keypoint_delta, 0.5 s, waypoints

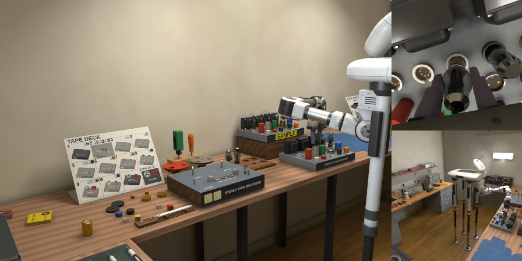R 671 494 1952, -1 100 0, 88 1 48, 36. Base. Camera 610, -1 21 98, 100 3 0

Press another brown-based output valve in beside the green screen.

R500522501533501517469500483 B500500500
